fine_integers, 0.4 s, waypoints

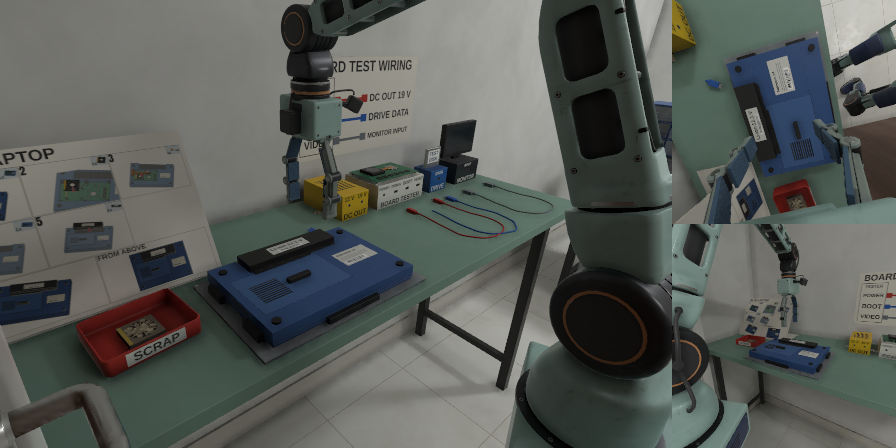R 497 -141 170, 1 -2 -100, -94 34 -2, 95. Base. Camera 122 442 440, 44 -80 -42, -87 -49 3
49735,-14135,17018,18066,-25656,405,9534,0,0,0

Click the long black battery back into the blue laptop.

44802,-12398,18587,18061,-25649,246,13800,-2,5,0
